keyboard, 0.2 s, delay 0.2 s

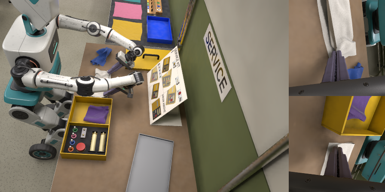R -94 1104 900, -69 72 9, -73 -68 -11, 2. L -87 1101 1092, -67 74 -6, -74 -67 3, 2. Base. Camera 1131, 10 77 63, 99 -13 0

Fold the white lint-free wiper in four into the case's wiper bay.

R> x2 L> x2
